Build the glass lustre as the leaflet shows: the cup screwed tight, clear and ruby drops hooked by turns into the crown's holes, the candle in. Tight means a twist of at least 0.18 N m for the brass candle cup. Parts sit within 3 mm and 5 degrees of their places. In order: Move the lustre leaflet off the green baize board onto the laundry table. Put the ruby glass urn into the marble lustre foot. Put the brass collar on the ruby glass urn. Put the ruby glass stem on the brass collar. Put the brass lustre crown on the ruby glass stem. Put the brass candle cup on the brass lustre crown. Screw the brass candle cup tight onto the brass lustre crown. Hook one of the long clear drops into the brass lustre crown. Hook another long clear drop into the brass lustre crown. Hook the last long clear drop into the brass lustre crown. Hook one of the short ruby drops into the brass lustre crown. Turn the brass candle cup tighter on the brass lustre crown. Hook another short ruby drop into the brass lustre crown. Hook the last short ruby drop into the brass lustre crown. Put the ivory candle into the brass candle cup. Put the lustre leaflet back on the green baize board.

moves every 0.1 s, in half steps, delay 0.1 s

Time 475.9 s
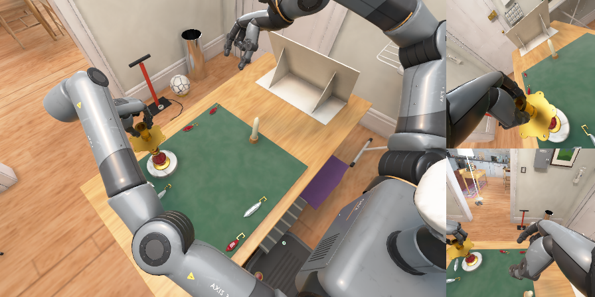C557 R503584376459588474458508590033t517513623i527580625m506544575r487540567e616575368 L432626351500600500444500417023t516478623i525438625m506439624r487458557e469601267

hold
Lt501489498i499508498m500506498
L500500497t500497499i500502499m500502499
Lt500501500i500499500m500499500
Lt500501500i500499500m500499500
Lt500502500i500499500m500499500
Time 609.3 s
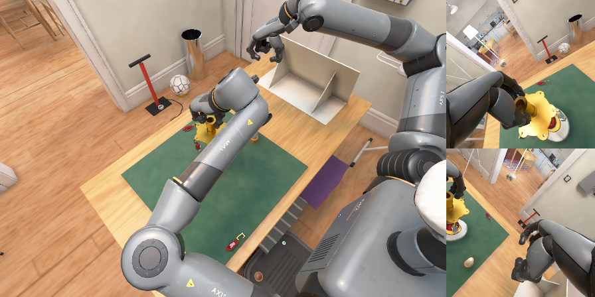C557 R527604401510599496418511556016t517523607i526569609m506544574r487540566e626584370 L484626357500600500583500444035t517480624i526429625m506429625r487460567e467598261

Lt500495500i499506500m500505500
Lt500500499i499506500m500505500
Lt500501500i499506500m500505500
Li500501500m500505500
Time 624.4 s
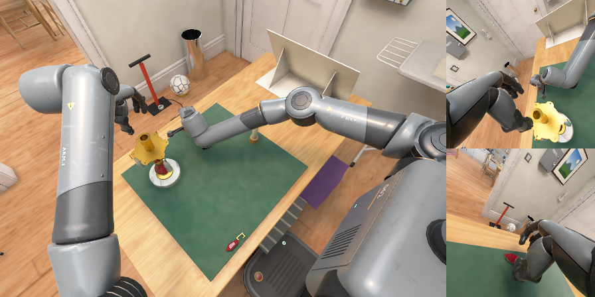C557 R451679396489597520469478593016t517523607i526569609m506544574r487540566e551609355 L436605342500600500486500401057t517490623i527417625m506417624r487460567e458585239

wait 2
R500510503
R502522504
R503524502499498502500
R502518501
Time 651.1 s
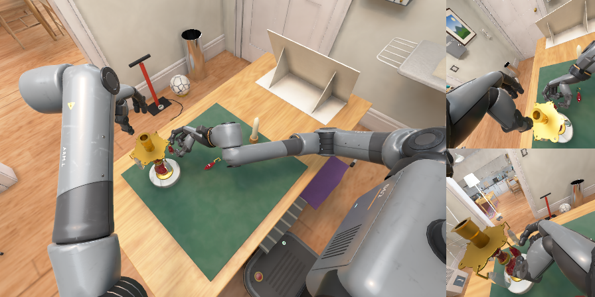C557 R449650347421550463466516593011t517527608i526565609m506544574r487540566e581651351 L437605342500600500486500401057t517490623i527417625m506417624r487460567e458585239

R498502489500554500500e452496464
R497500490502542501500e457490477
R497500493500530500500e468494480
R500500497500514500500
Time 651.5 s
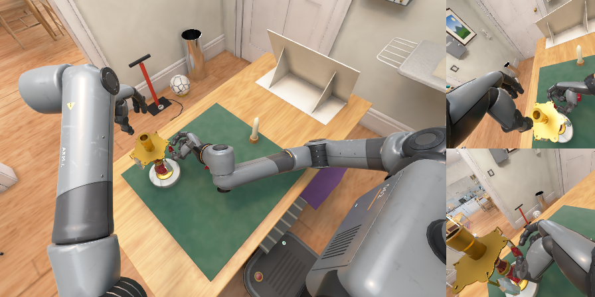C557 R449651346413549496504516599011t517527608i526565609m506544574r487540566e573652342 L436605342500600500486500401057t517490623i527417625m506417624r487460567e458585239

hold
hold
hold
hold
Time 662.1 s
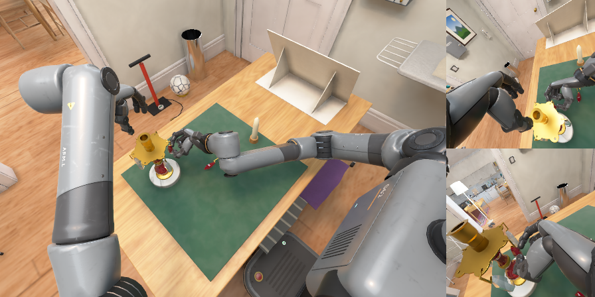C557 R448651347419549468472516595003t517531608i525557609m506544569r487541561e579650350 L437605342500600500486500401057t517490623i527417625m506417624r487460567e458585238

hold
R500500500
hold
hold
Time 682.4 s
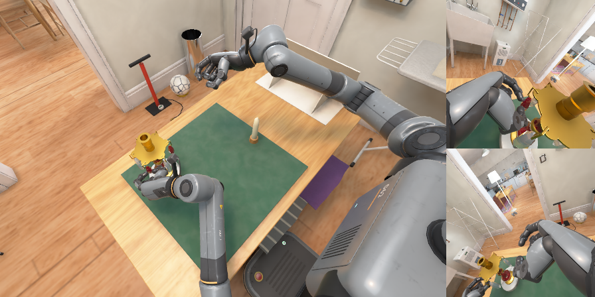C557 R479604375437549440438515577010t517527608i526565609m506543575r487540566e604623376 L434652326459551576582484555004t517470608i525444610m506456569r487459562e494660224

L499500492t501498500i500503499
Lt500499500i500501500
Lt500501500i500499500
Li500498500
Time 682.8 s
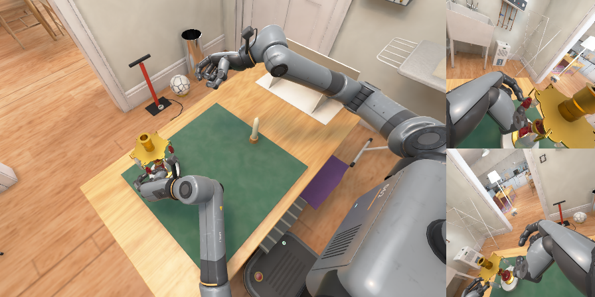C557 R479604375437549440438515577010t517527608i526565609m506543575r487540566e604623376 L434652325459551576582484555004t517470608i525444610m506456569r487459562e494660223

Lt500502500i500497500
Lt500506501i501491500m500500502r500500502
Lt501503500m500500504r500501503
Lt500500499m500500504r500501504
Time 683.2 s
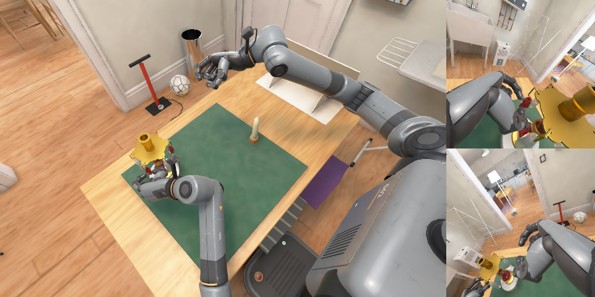C557 R479604375437549440438515577010t517527608i526565609m506543575r487540566e604623376 L434652325459551576582484555011t517474608i525438610m506456570r487459563e494660223

Li500499499m500500503
Lt500499500m500500502r500500502
L500500500
L498500499500508500500
L497498498500520500500
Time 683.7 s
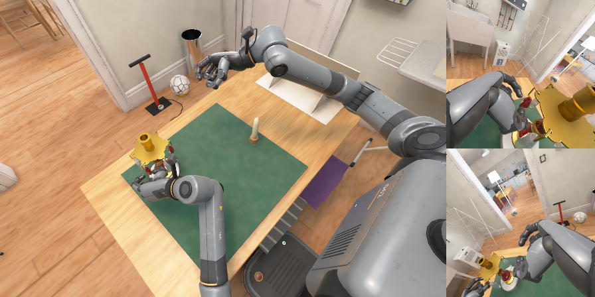C557 R479604375437549440438515577010t517527608i526565609m506543575r487540566e604623376 L434652325459551576582484555011t517473608i526435609m506456574r487460566e494660223

L493498495500536500500e485484445
L493498495500550500500e478472428
L491496496502558501500e473462421
L491496499502562501500e465448426
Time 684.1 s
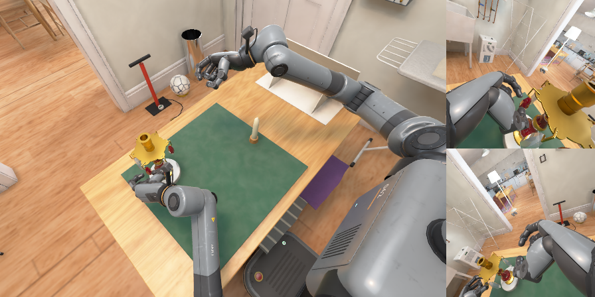C557 R479604375437549440438515577010t517527608i526565609m506543575r487540566e604623376 L433652325479551583593484534011t517473608i526435609m506456575r487460567e491657213

L492498501500564500500
L492498504500566500500
L491496506501562498500
L491496506501554498500
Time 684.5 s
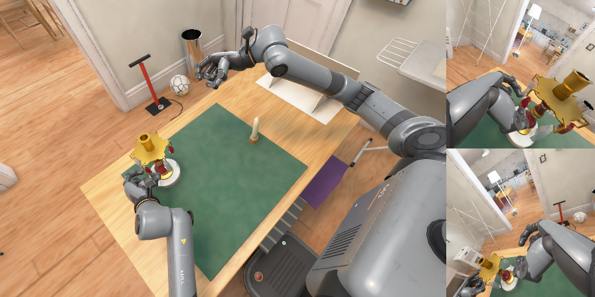C557 R479604375437549440438515577010t517527608i526565609m506543575r487540566e604623376 L433652326519551584598484488011t517473608i526435609m506456575r487460567e482644200

L492496504502542501500
L493498503502528501500
L497498500500514500500
hold
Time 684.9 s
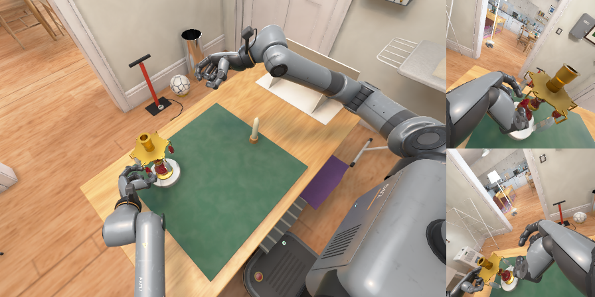C557 R479604375437549440438515577010t517527608i526565609m506543575r487540566e604623376 L433652326544550575589484458011t517473608i526435609m506456575r487460567e472627197

hold
hold
hold
L500502500498508499500
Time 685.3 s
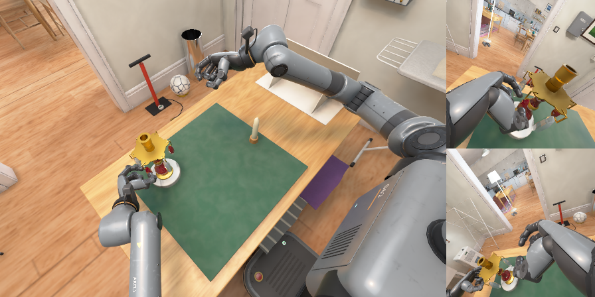C557 R479604375437549440438515577010t517527608i526565609m506543575r487540566e604623376 L433652326546550574588484456011t517473608i526435609m506456575r487460567e471626197

L502504501498514499500t500498500i500502500
L499502502500510500500t500496500i500505500e489482505
Le494488501
L500498500t500497499i500505500
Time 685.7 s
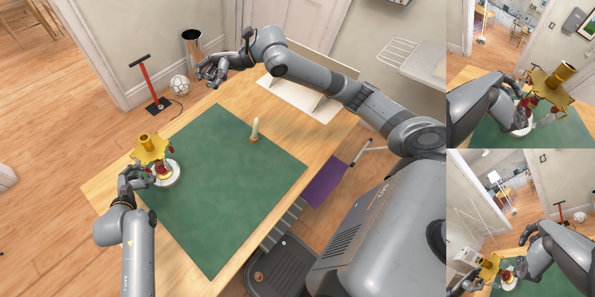C557 R479604375437549440438515577010t517527608i526565609m506543575r487540566e604623376 L433653326551550570585483450007t517470608i525438609m506456575r487460567e469623198

Li500505500
Lt500501500i500500501
Lt500500499i500501499m500500499r500500499
Lt501498499i500503498m500500497r500500497
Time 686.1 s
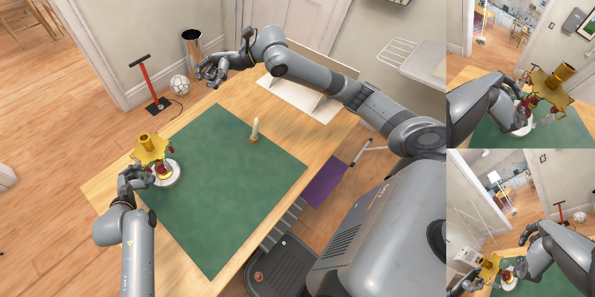C557 R479604375437549440438515577010t517527608i526565609m506543575r487540566e604623376 L433653326551550570585483450005t517469608i525441609m506456575r487460567e469623198

hold
Lt500498500m500500497r500500497
Lm500500497
L501500498500490500500r500499498
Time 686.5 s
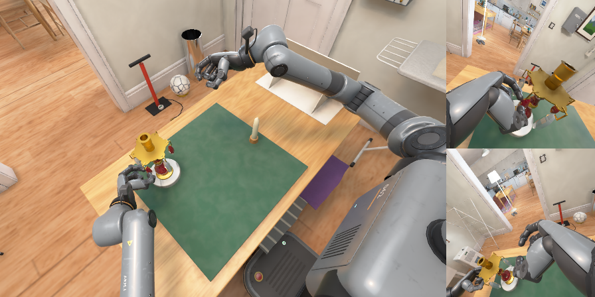C557 R479604375437549440438515577010t517527608i526565609m506543575r487540566e604623376 L433653326551550570585483450004t517469608i525442608m506456571r487460563e469623198

L505500496498478499500
L510502497497468500500
L510502497499460502500
L510500497502454501500
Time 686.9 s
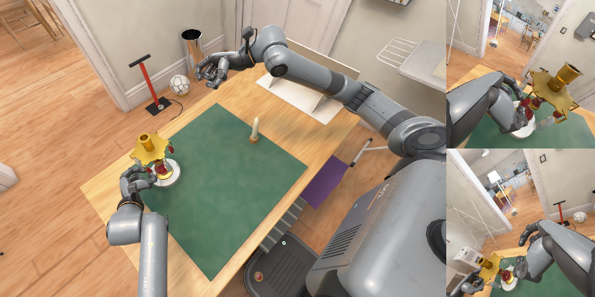C557 R479604375437549440438515577010t517527608i526565609m506543575r487540566e604623376 L434653326537551577593483467004t517469608i525443608m506456569r487459562e472627196

L507500497502454501500
L506500499502460501500
L504500501500470500500t501497499i500502500
L504500501500484500500
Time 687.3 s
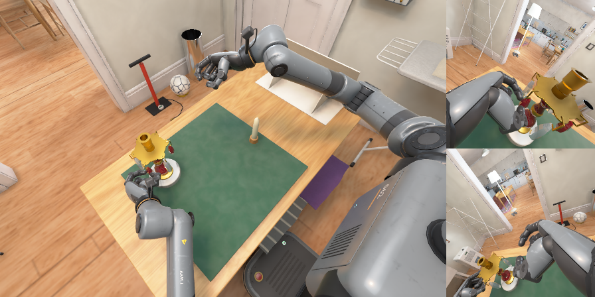C557 R479604375437549440438515577010t517527608i526565609m506543575r487540566e604623376 L434653326512551585599484496004t517469608i525443608m506456569r487459562e481644200

L502500501
hold
hold
hold
L499500502500506500500
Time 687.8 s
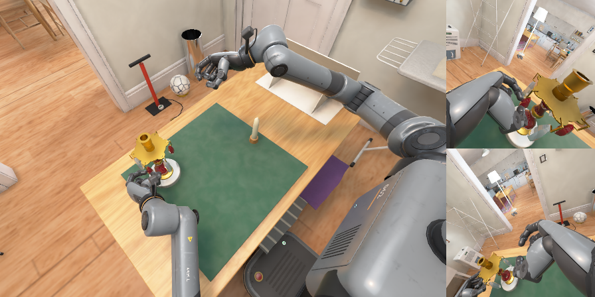C557 R479604375437549440438515577010t517527608i526565609m506543575r487540566e604623376 L434653326508551586599484501004t517469608i525443609m506456569r487459562e483647202

L497500500500514500500
L496500499500518500500
L496500499500516500500
Lt500499500i500501500
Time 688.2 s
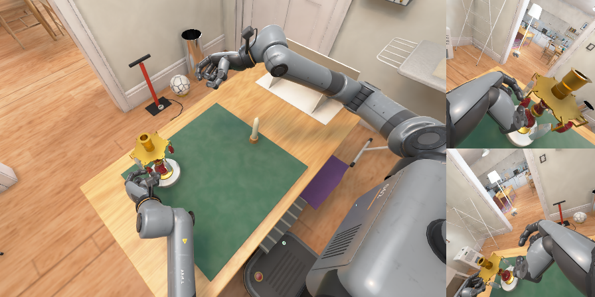C557 R479604375437549440438515577010t517527608i526565609m506543575r487540566e604623376 L434653326515551585598484493004t517469608i525443609m506456569r487459562e481644200

Lt500501500i500499500
L500500500t500502500i500498500
Lt500503500i500497500
Lt500504500i500494500m500500501r500500501
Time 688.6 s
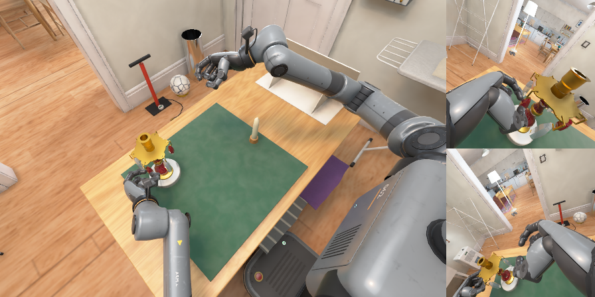C557 R479604375437549440438515577010t517527608i526565609m506543575r487540566e604623376 L434653326518551584598484489005t517470608i525442609m506456569r487459562e480642199

Li500494500m500500503r500501503
Lt500501500m500500504r500501504
Lm500500504
Lt500499500r500500502
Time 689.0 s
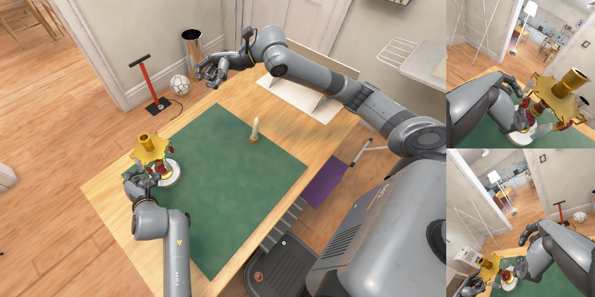C557 R479604375437549440438515577010t517527608i526565609m506543575r487540566e604623376 L433653326518551584598484489012t517474608i526435609m506456572r487460564e480642199

hold
Lm500500501r500500501
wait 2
L500498500500508500500
L497498500501518498500
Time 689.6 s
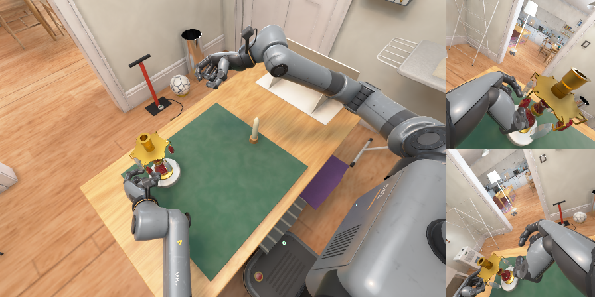C557 R479604375437549440438515577010t517527608i526565609m506543575r487540566e604623376 L433653326518551584598484489011t517473608i526435609m506456575r487460567e480642199

L496498502503526500500
L496498502502530501500
L494498501500526500500
L497496500500520500500t500498500i500503500
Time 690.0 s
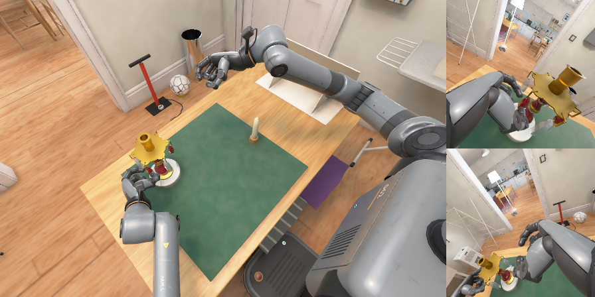C557 R479604375437549440438515577010t517527608i526565609m506543575r487540566e604623376 L434653326532550580595484472011t517473608i526435609m506456575r487460567e475634197

L498496499500510500500t500495500i499505500
L498498499500504500500i499505500
Li499505500
Li499505500
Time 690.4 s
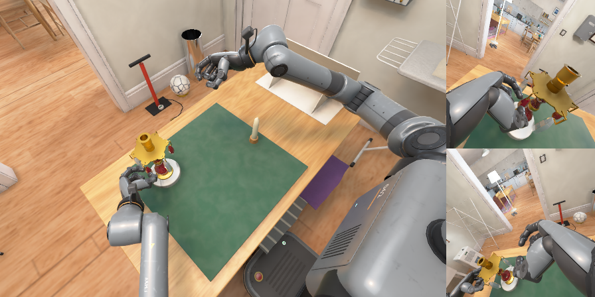C557 R479604375437549440438515577010t517527608i526565609m506543575r487540566e604623376 L433652326540550577592484463005t517469608i525439609m506456575r487460567e472628196

Lt500503499i500501499
Lt501500498i500502498m500500499r500500499
Lm500500497r500500497
Lt501498499i500503499
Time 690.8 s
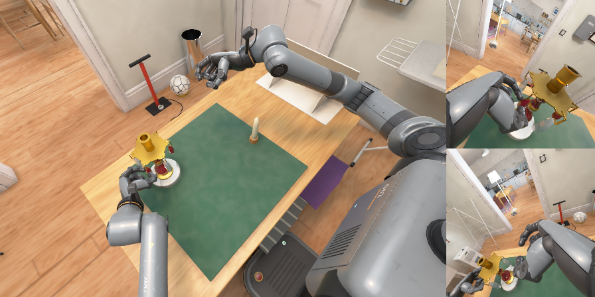C557 R479604375437549440438515577010t517527608i526565609m506543575r487540566e604623376 L433652326540550577591484463005t517470607i525442609m506456575r487460566e472628196

Lt500498500m500500497r500500497
L503500500500498500500m500500497
L503502500500490500500r500499498e510518500
L506502499500478500500t501497499e522540501
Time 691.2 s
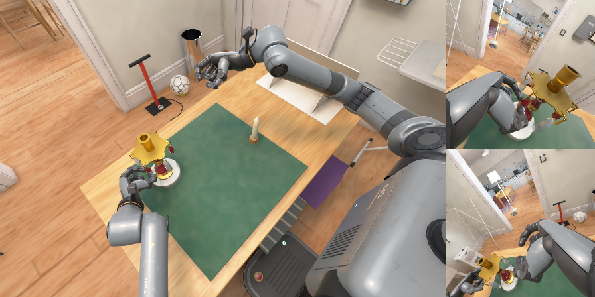C557 R479604375437549440438515577010t517527608i526565609m506543575r487540566e604623376 L433652326540550577592483464005t517470608i525443609m506456571r487460563e472628196

L507502497500466500500
L510502497500458500500
L507500497500460500500
L503500500500468500500
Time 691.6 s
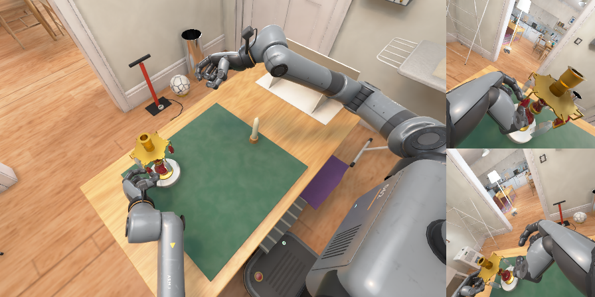C557 R479604375437549440438515577010t517527608i526565609m506543575r487540566e604623376 L434652326521550584598483485004t518470608i525443609m506456570r487459562e479640198

L502500501500482500500
hold
hold
hold
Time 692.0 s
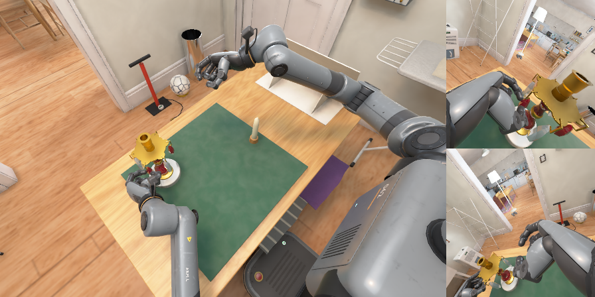C557 R479604375437549440438515577010t517527608i526565609m506543575r487540566e604623376 L434652326508550586599483500004t517470608i525443609m506456570r487459562e483647201

hold
L500500500500506500500
L497500500500514500500
L496500499500518500500
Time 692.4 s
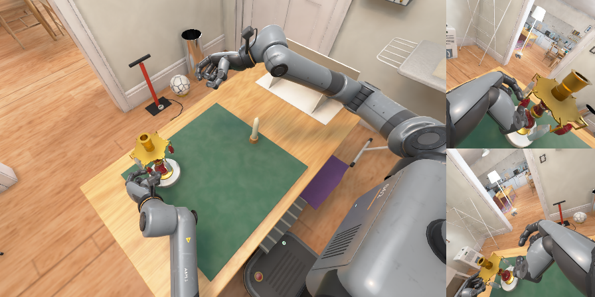C557 R479604375437549440438515577010t517527608i526565609m506543575r487540566e604623376 L434652326511550586599483497004t517470608i525443609m506456570r487459562e483646201

L496500499500518500500
L497500500500518500500
L499500502500516500500t500498499
Lt500499500i500501500
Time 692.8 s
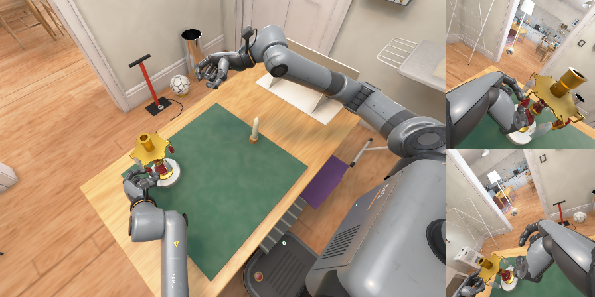C557 R479604375437549440438515577010t517527608i526565609m506543575r487540566e604623376 L434652326523550584597483484004t517470608i525443609m506456570r487459562e479641198

Lt500501500i500499500
Lt500502500i500498500
Lt500502500i500497500
L500498500t500504500i501494500m500500501r500500501
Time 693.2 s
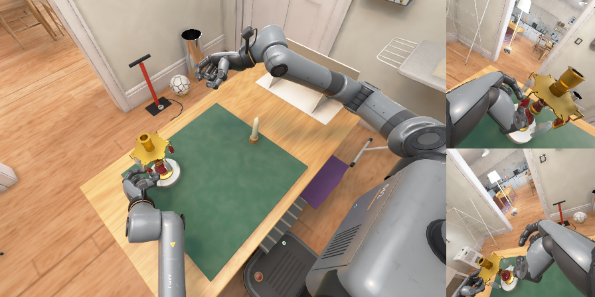C557 R479604375437549440438515577010t517527608i526565609m506543575r487540566e604623376 L434652326524550583597483482006t517471608i525442609m506456570r487459562e478639198

Lt500502500i501494500m500500503r500501503
Lm500500504r500501504
Lt500499500
Lm500500502r500500502
